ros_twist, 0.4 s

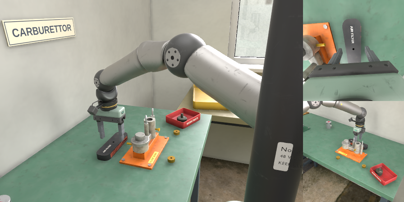R 341 621 50, 0 -1 -100, -2 100 -1, 72. Camera -312 202 482, 87 33 -36, 35 -94 -3

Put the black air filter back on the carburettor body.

twist: {linear: {x: 0.000, y: -0.001, z: -0.031}, angular: {x: 0.00, y: 0.00, z: -0.01}}
gripper: {position: 0.072}
